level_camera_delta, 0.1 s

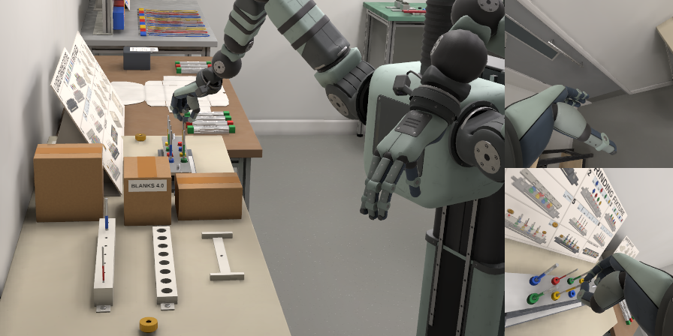R -150 580 1989, -11 99 8, -82 -13 56, 0, tips 15 30 91, 16 44 92, 6 36 59, -8 35 52. L 195 388 1009, 0 100 0, 72 0 69, 81, tips 13 10 103, 18 -89 104, 3 -89 105, -11 -90 102. Base. Camera 718, 1 33 94, 100 -4 0

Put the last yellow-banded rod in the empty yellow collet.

R501503500t500502499i500499499m500500500r500500500 L500500500 B500500500
